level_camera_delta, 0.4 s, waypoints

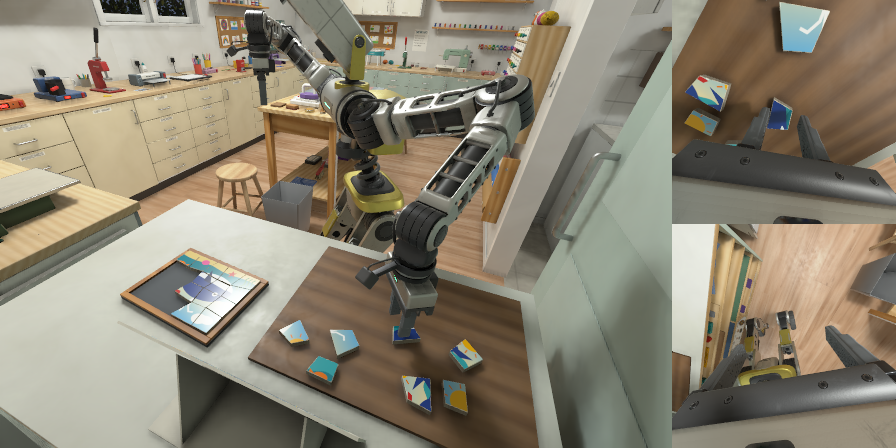R -235 214 1075, 0 100 0, -22 0 98, 110. L 136 454 371, 0 100 0, -16 0 99, 40. Base. Camera 510, 2 55 83, 100 -4 0

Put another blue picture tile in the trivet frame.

R500500500 L511501498500500499501 B500500500
